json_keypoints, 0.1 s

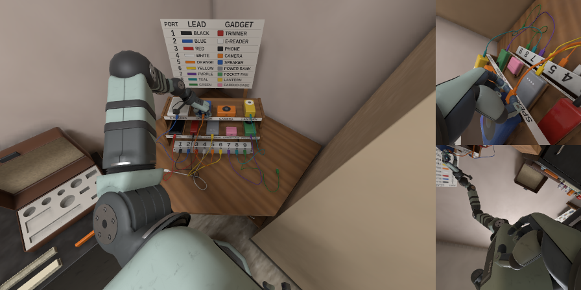R 151 -53 982, 33 26 91, -35 93 -14, 14, tips 15 21 91, 14 58 92, 6 36 62, -9 34 55. L 514 473 999, 18 14 -97, -57 82 1, 3, tips 16 -27 91, 16 -48 92, 5 -38 53, -8 -37 46. Base. Head 39 52. Camera 110 48 1510, 48 39 -78, 64 -77 0
{"right": {"points": [111.1, -83.5, 873.0, 156.5, -68.1, 984.3, 144.7, -36.9, 979.7], "thumb": [14.9, 20.9, 91.0], "index": [14.3, 57.9, 91.7], "middle": [5.6, 36.4, 62.2], "ring": [-8.7, 34.0, 54.9]}, "left": {"points": [493.2, 456.8, 1116.3, 507.9, 482.9, 999.5, 521.0, 463.9, 999.2], "thumb": [16.4, -27.4, 91.0], "index": [15.5, -48.2, 91.9], "middle": [5.3, -38.0, 52.8], "ring": [-8.4, -36.8, 46.3]}, "base": [0.0, 0.0, 0.000], "head": [0.688, 0.901]}

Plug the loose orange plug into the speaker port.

{"right": {"points": [111.4, -83.3, 873.0, 156.9, -68.0, 984.3, 145.0, -36.5, 979.6], "thumb": [15.4, 20.2, 91.0], "index": [14.1, 57.3, 91.7], "middle": [5.6, 36.9, 61.8], "ring": [-8.7, 34.0, 54.4]}, "left": {"points": [495.1, 459.2, 1116.5, 510.7, 484.0, 999.7, 522.1, 467.6, 999.4], "thumb": [16.5, -51.4, 73.0], "index": [20.5, -26.2, 72.9], "middle": [5.3, -38.0, 52.7], "ring": [-8.4, -36.9, 46.3]}, "base": [-0.2, 0.2, 0.000]}
